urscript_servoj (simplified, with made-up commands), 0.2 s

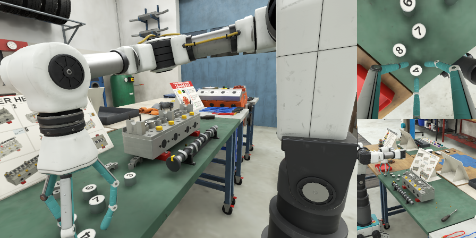R joints 87 -11 -100 84 -96 81 75, 342 244 807, 0 -1 -100, -94 -35 0, 52, tips 0 -32 200, 28 16 200, -28 17 199. Torso joints 319. Base. Camera 49 368 1083, 53 -82 -23, -84 -54 -4
servoj([1.5127, -0.1875, -1.7404, 1.4658, -1.6768, 1.4201, 1.3166])
rq_move(179)
set_thumb([0.000, -0.032, 0.200])
set_index([0.028, 0.016, 0.200])
set_middle([-0.028, 0.017, 0.199])
set_torso([0.319])
set_base([0.000, 0.000, 0.0000])

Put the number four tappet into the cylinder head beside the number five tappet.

servoj([1.5114, -0.1873, -1.7415, 1.4661, -1.6790, 1.4180, 1.3174])
rq_move(188)
set_thumb([0.000, -0.026, 0.200])
set_index([0.023, 0.013, 0.200])
set_middle([-0.024, 0.014, 0.199])
